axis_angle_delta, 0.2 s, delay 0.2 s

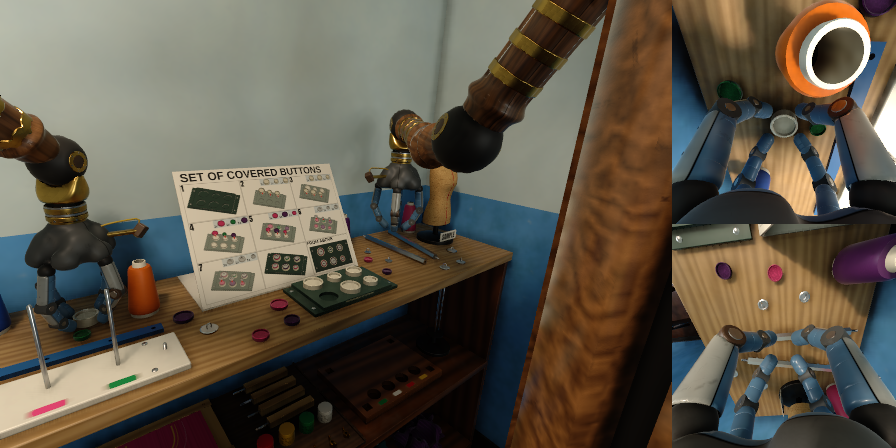R 703 -350 99, 0 0 -100, 75 -66 0, 36, tips 0 -28 179, 28 0 179, 0 28 179, -28 0 179. L 630 415 22, 0 0 -100, -56 -83 0, 52, tips 0 36 179, 36 0 179, 0 -36 179, -36 0 179. Base. Camera -100 281 392, 84 -45 -29, -46 -89 4

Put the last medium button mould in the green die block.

right position: 0.0 0.0 0.0; gripper: 3.7; thumb: 0.0 0.0 0.0; index: 0.0 0.0 0.0; middle: 0.0 0.0 0.0; ring: 0.0 0.0 0.0
left position: 0.0 0.1 -0.1; gripper: 4.6; thumb: 0.0 -0.4 0.0; index: -0.4 0.0 0.0; middle: 0.0 0.4 0.0; ring: 0.4 0.0 0.0
base: 0.0 0.0 0.0
